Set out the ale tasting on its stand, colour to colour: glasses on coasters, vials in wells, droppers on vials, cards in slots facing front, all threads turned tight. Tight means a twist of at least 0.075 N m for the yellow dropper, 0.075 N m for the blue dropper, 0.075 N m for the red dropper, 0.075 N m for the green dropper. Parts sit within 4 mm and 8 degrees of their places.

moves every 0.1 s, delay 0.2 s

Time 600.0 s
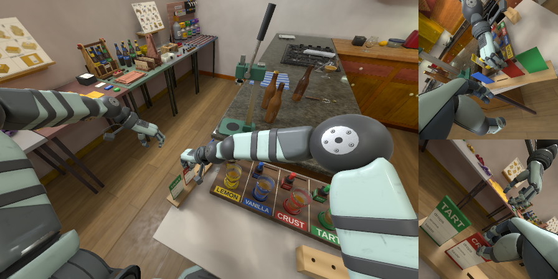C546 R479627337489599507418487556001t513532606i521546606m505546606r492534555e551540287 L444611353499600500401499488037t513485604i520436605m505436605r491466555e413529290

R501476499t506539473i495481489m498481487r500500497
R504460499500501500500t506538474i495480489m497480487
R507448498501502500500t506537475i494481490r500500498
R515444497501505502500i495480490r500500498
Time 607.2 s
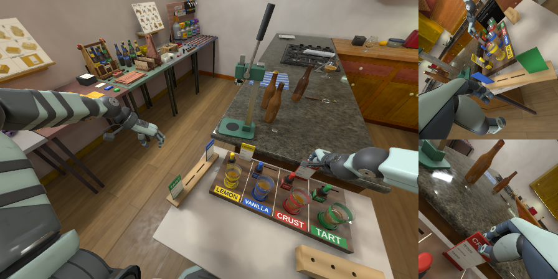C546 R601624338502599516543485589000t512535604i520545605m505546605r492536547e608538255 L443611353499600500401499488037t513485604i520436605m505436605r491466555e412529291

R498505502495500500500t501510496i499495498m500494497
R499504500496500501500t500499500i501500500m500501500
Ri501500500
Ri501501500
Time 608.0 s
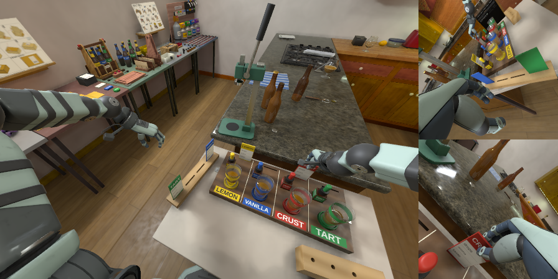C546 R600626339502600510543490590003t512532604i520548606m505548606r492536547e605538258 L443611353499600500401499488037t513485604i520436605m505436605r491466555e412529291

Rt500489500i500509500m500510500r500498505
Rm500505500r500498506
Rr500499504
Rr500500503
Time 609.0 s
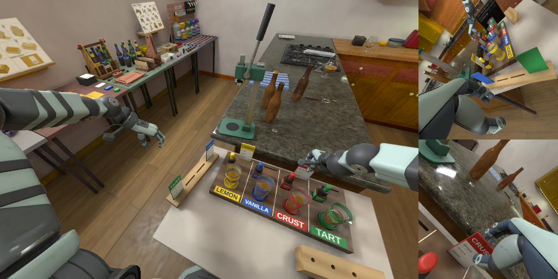C546 R600626339502600510543490590026t512520604i520559605m505558605r492534555e605538258 L443611353499600500401499488037t513485604i520436605m505436605r491466555e412529291

R496462500500498500500
R489457502500496500500
R472470507500489500500
R454488513500481500500
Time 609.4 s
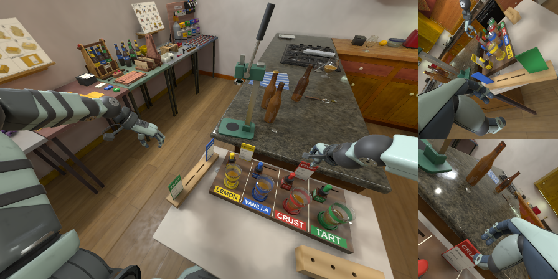C546 R598613339502599510540490591026t512520604i520559605m505558605r492534555e603532254 L443611353499600500401499488037t513485604i520436605m505436605r491466555e412529291

R445500516500478499500
R444502518501477500500
R444503517501477500500e487506522
R445503515501477500500
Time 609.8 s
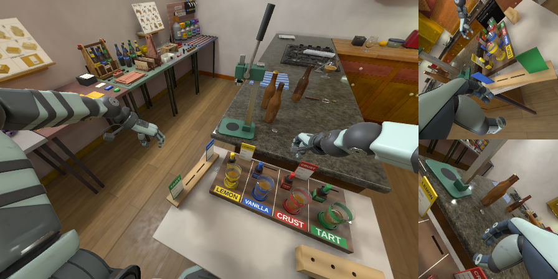C546 R577611346500599510512490599026t512520604i520559605m505558605r492534555e597530259 L444611353499600500401499488037t513485604i520436605m505436605r491466555e412529291

R444503515501477500500
R444503515501477500500
R444503516501477500500
R445503516501478501500
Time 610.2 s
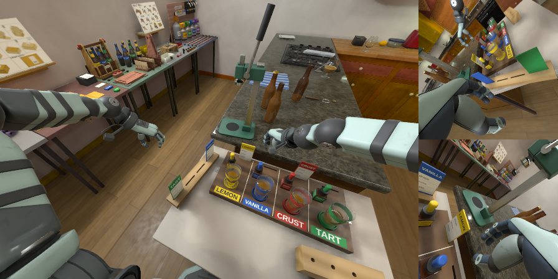C546 R554612353497599511479489597026t512520604i520559605m505558605r492534555e590532269 L443611353499600500401499488037t513485604i520436605m505436605r491466555e412529291

R446503516501478501500
R446503516501477500500
R446503516501477500500
R445503516501477500500
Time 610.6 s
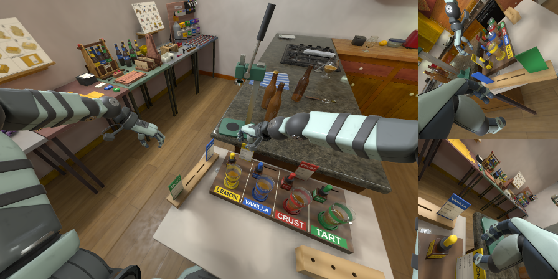C546 R530614360494599510449488585026t512520604i520559605m505558605r492534555e579537279 L444611353499600500401499488037t513485604i520436605m505436605r491466555e412529290

R446504515501478501500
R449506514501479501500
R462508511500484501500
R476509506500490500500
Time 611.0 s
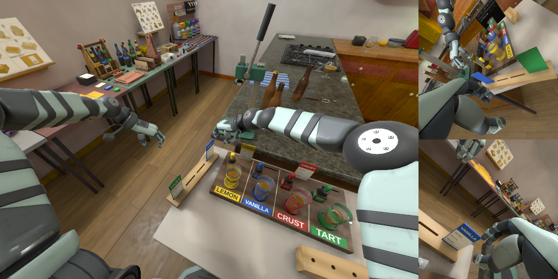C546 R510615366491599508427488567026t512520604i520559605m505558605r492534555e567544287 L444611353499600500401499488037t513485604i520436605m505436605r491466555e413529290

R490506502501496500500
hold
hold
hold
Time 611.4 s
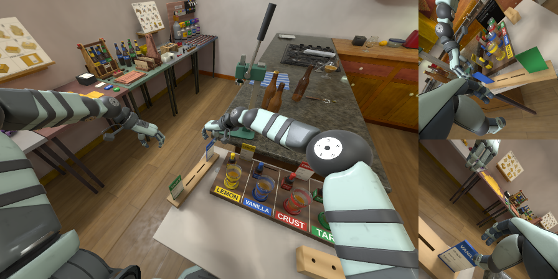C546 R501619369490599507419488557026t512520604i520559605m505558605r492534555e557552291 L444611353499600500401499488037t513485604i520436605m505436605r491466555e413529290

hold
hold
hold
R502499498
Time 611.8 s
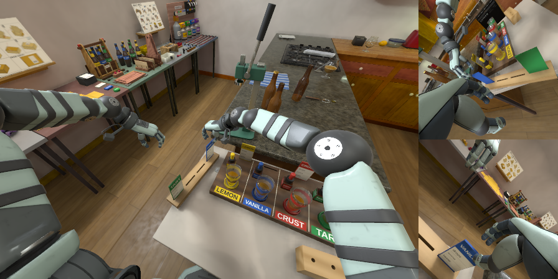C546 R501619369490599508419487557026t512520604i520559605m505558605r492534555e557552291 L444611353499600500401499488037t513485604i520436605m505436605r491466555e413529290

hold
hold
hold
R501508498
R501517498t500502500i500498500m500499500
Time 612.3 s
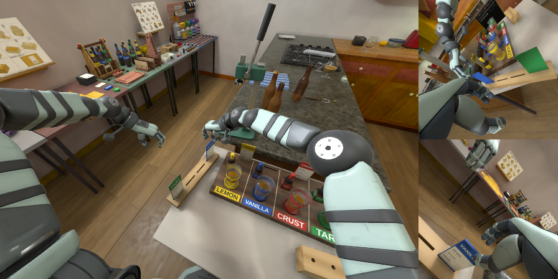C546 R501619369490599508419487557026t512520604i520559605m505558605r492534555e557552291 L444611353499600500401499488037t513485604i520436605m505436605r491466555e413529290

R501521498t500505500i500495500m500495500
R501518498i500495500
R500510498t500504500i500494500m500495500
Rt500504500i500494500m500495500
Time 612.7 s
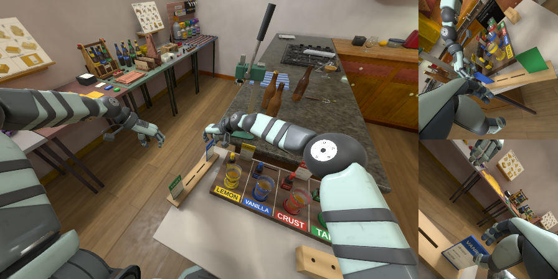C546 R501625369490599507419488557021t512522604i520556606m505556605r492534555e557556292 L444611353499600500401499488037t513485604i520436605m505436605r491466555e413529290

Ri500494500m500495500
Rt500504500i500494500m500495500
R501499498t500504500i500494500m500495500
Rt500504500i500494500m500495500
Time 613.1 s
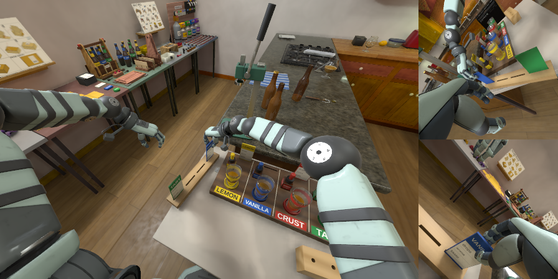C546 R501627369490599508419487557010t512527604i520549606m505550605r492534555e557557293 L444611353499600500401499488037t513485604i520436605m505436605r491466555e413529290

Rt500504500i500495499m500495500
Rt500504500i500496499m500495500
Rt501508497i499495498m500497498
R501499498t503523490i497489495m499491494r500500498
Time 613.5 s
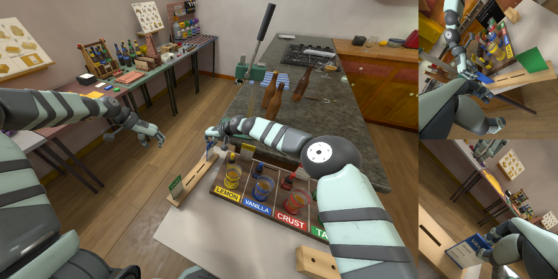C546 R501627369490599508419487557002t512530605i520544606m505545606r492534555e557557293 L444611353499600500401499488037t513485604i520436605m505436605r491466555e413529290

Rt505535479i495482491m499485489
R501499498t506536476i494480489m499483488r500500497
Rt506536477i494479489
Rm499482489r500500498
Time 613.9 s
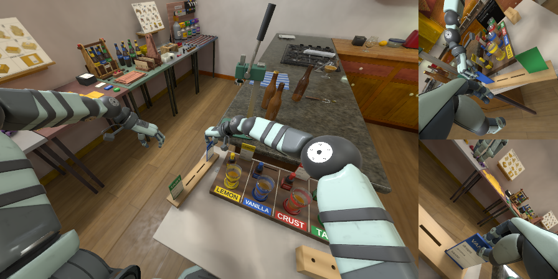C546 R501627369490599508419487557000t512533604i520543606m504544605r492534554e557557293 L444611353499600500401499488037t513485604i520436605m505436605r491466555e413529290

R501493498t506534478r500500498
R501483498r500500498
R502469498500501501500
R505455496500502502500m498482488r500500498e508478492
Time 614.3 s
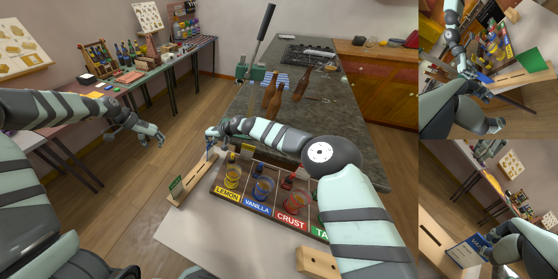C546 R501626369490599508419487557000t512533603i520543606m505544605r492534551e557555292 L444611353499600500401499488037t513485604i520436605m505436605r491466555e413529290

R513447493501506502500e517470487
R523447490502511504500
R533453486503517506500r500501498
R541462482504523507500
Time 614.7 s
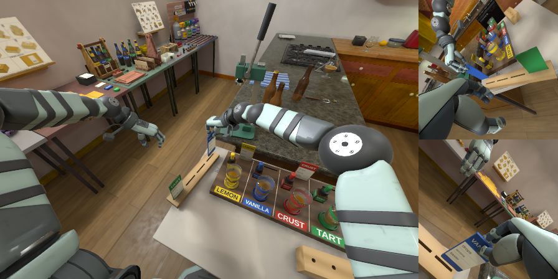C546 R505607367488599509423485562000t512533603i520543606m505544605r492534549e565542286 L444611353499600500401499488037t513485604i520436605m505436605r491466555e413528290

R547472479506527508500
R551481477507528508500
R553488476508529507500r500501499
R554492476509530506500
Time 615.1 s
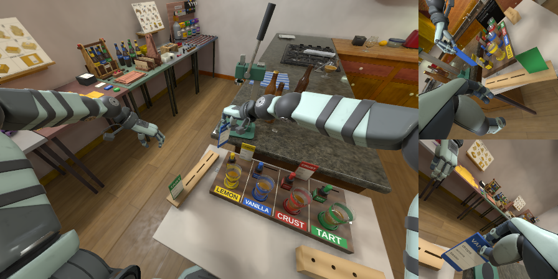C546 R521592361482596522450472582000t512533603i520543606m505544605r492535548e583530272 L444611353499600500401499488037t513485604i520436605m505436605r491466555e413529290

R553496475510531505500e527494472
R553500476511531504500
R552506477511530503500
R550515478510530502500
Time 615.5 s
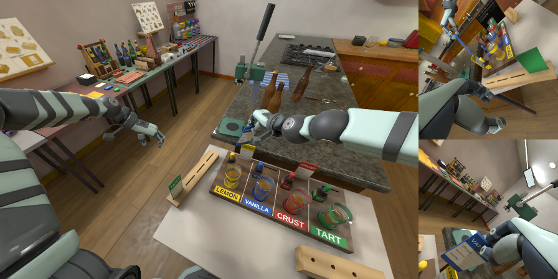C546 R544590352487590541492458590000t512533603i520543606m505544605r492536547e594526259 L443611353499600500401499488037t513485604i520436605m505436605r491466555e412529291

R545527480509527501500
R537538484508522499500
R527547488506516499500
R516553493504510499500
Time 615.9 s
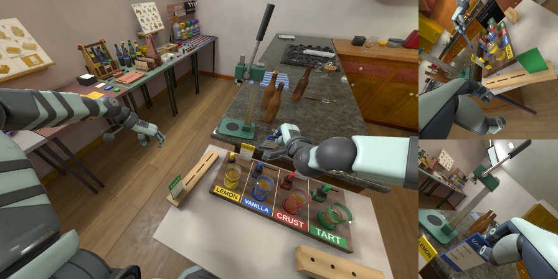C545 R564597344504583556528446579000t512533603i520543606m505544605r492536547e591527263 L444611353499600500401499488037t513485604i520436605m505436605r491466555e412529291

R508549496502506499500
R503539497e490535529
R500525497
R499513495
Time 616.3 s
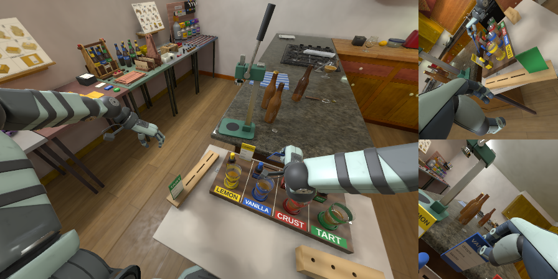C546 R571617341513580558537442572000t512533603i520543606m505544605r492536547e584540279 L444611353499600500401499488037t513485604i520436605m505436605r491466555e413529290

R499505494
R499502495
R499501497
hold
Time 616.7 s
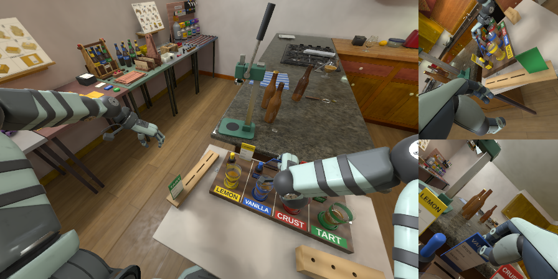C546 R570622340513580558537441572000t512533603i520543606m505544605r492536547e583545282 L443611353499600500401499488037t513485604i520436605m505436605r491466555e412529290

R500500498
hold
hold
hold
hold
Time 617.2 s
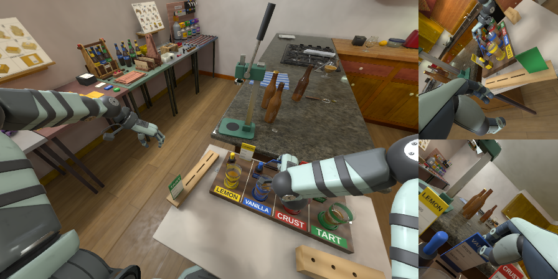C546 R570623340513580558537441572000t512533603i520543606m505544605r492536547e583545282 L444611353499600500401499488037t513485604i520436605m505436605r491466555e412529290

R499500498
hold
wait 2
R499503495501500500500e483502508
R498505492503501500500e459502518
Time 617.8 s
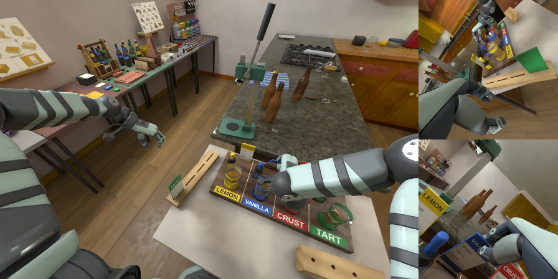C546 R570623340513580558537441572000t512533603i520543606m505544605r492536547e583546282 L444611353499600500401499488037t513485604i520436605m505436605r491466555e412529290

R494509490e427500522
R496504492504501499500e406500516
R499499494504501499500e419504506
R500498494503501500500e451508501
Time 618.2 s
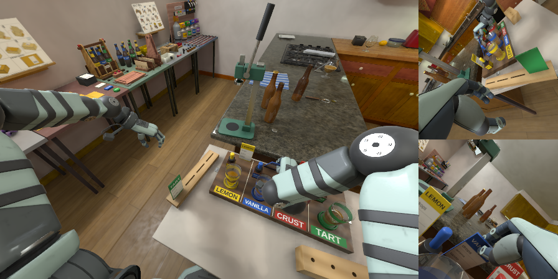C546 R568626337513579560538440570000t512533603i520543606m505544605r492536547e556546289 L443611353499600500401499488037t513485604i520436605m505436605r491466555e412529291

R502501495500501501500e484499499
R504501499497501502500e508486495
R507500504493502503500
R507496508490501504500e539456479
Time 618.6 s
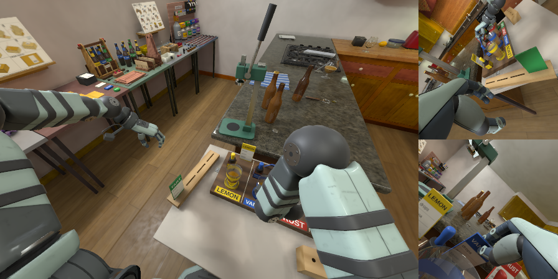C546 R569625336514577562538438568000t512533603i520543606m505544605r492536547e545547289 L444611353500600500401499488037t513485604i520436605m505436605r491466555e413529291

R504493511489500505500e543457474
R504492514487499507500
R507494516484499508500
R509495518483498508500
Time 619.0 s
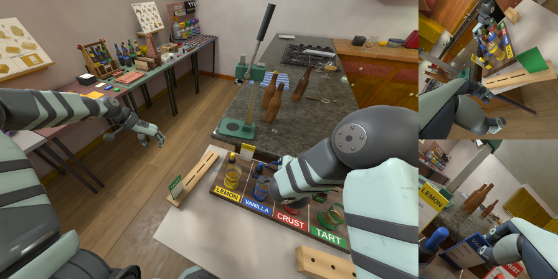C546 R571625340511584552543448574000t512533603i520543606m505544605r492536547e557533282 L444611353499600500401499488037t513485604i520436605m505436605r491466555e413529290

R509498518482498508500
R504500517483499503500
R497503516485500497500t507534479i493478488m498481487r500501500
R494504510490500496500
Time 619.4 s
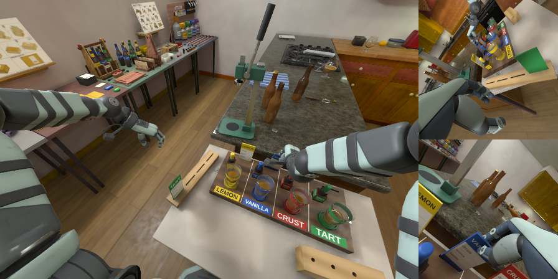C546 R574623348499596528546475585000t512533603i520543606m505544605r492536547e568525274 L444611353499600500401499488037t513485604i520436605m505436605r491466555e412529291

hold
R501500498499500499500
hold
hold
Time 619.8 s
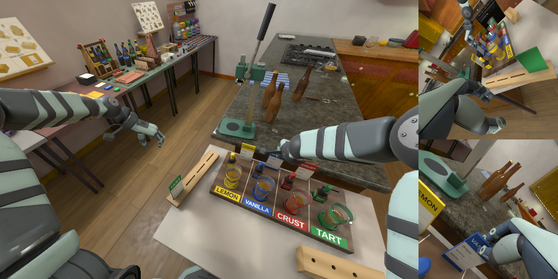C546 R573624351503599517545484588000t513533604i521543606m505544605r492536547e565527276 L444611353500600500401499488037t513485604i520436605m505436605r491466555e413529290

R500501500498500501500
R498504501495500501500t505530483i494482490m498484489
R498505501495500501500t502514495i497492497m499493496
R500504500496500501500t500499500i500501500m499500500
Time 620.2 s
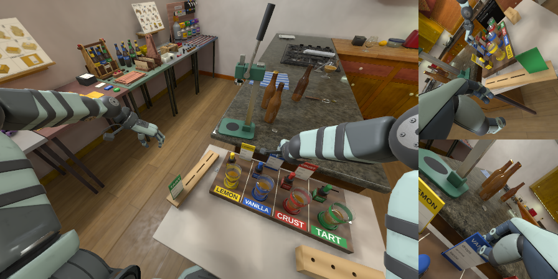C546 R573625351503599514545486588000t513533604i521543606m505544605r492537547e564527277 L444611353499600500401499488037t513485604i520436605m505436605r491466555e412529291

Rm500501500
hold
Rt500500499i500501500m501501500
Rt500499500i500502500m500502500
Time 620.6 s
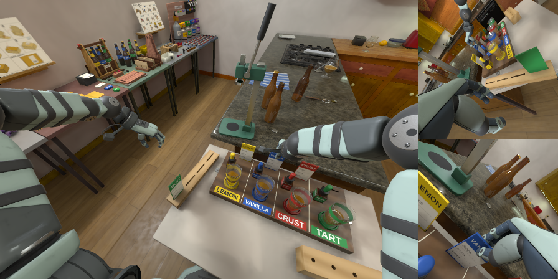C546 R572626351502600509545491589002t513530604i521544606m505545605r492537547e565528277 L444611353499600500401499488037t513485604i520436605m505436605r491466555e413529290

Rt500495500i500508500m500507500r500499502
Rt500490500i499512499m500510500r500498505
Rt500489500i500513499m500511500r500498505
Rt500493500r500498505
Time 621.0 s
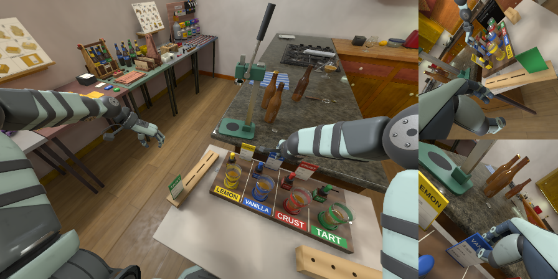C546 R572626351502600509545491589005t513529604i521546606m505547605r492536547e565528278 L444611353499600500401499488037t513485604i520436605m505436605r491466555e413529290

Rt500498500i500504500r500499504
Rr500500503
Rr500500502
hold
